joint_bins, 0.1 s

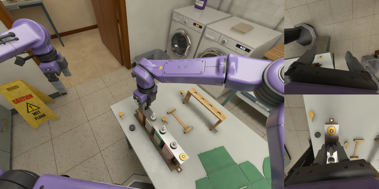R joints 115 8 66 92 91 84 -1, 450 40 160, 0 0 -100, 78 -63 0, 32. L joints 151 69 36 103 -35 -111 -12, 465 402 256, 0 0 -100, 95 31 0, 93. Torso joints 800. Base. Camera 125 10 650, 62 8 -78, 13 -99 0

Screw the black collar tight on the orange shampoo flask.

129 128 127 128 129 128 169 1 128 128 128 128 128 128 128 253 128 128 128 128
